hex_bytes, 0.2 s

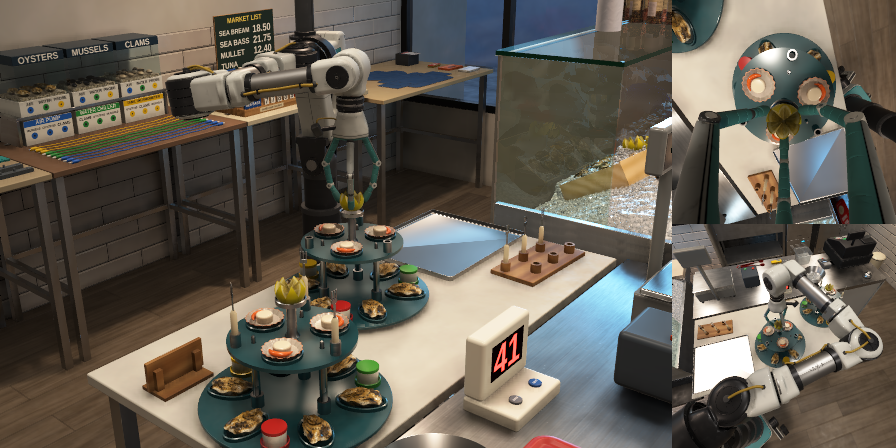R 20 581 1664, 0 100 0, 4 0 100, 49, tips 0 -31 199, 27 16 199, -27 16 199. Base. Camera 820, -1 36 93, 100 2 0

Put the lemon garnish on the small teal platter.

7FF80682F800800800CE5800800800800800800800800800800800800
